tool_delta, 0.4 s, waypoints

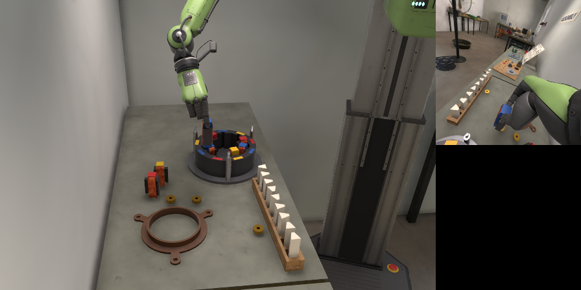R -22 490 970, 24 97 1, 10 -1 -100, 7, tips 15 32 124, 15 62 125, 6 45 63, -10 43 56. Base. Camera 725, 1 50 86, 100 -2 0

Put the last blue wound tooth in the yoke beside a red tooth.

R500500499500500500493t505537481i508463480m500500500r500499500 B387500495
